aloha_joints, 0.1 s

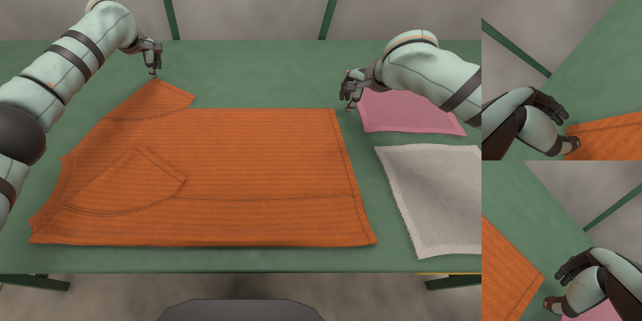R joints 65 63 -49 96 76 -80 71, 622 -265 885, 0 0 -100, 100 -1 0, 28, tips 12 19 105, 18 60 105, 3 59 105. L joints 80 37 -43 47 71 -72 42, 752 239 885, 0 0 -100, -100 1 0, 28, tips 13 -19 105, 18 -60 105, 4 -59 105. Torso joints 187. Base. Head 0 45. Camera 176 0 1292, 55 0 -83, 0 -100 0
[1.391, 0.648, -0.759, 0.816, 1.239, -1.250, 0.729, 0.34, 0.013, -0.019, 0.105, 0.018, -0.060, 0.105, 0.004, -0.059, 0.105, 1.143, 1.107, -0.850, 1.675, 1.322, -1.394, 1.240, 0.34, 0.012, 0.019, 0.105, 0.018, 0.060, 0.105, 0.003, 0.059, 0.105, 0.187, 0.000, 0.000, 0.000, 0.000, 0.784]

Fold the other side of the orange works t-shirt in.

[1.399, 0.635, -0.760, 0.783, 1.240, -1.238, 0.709, 0.34, 0.012, -0.019, 0.105, 0.018, -0.059, 0.105, 0.004, -0.059, 0.105, 1.146, 1.097, -0.853, 1.657, 1.321, -1.390, 1.230, 0.35, 0.013, 0.019, 0.105, 0.018, 0.060, 0.105, 0.003, 0.059, 0.105, 0.187, 0.000, 0.000, 0.000, 0.000, 0.787]
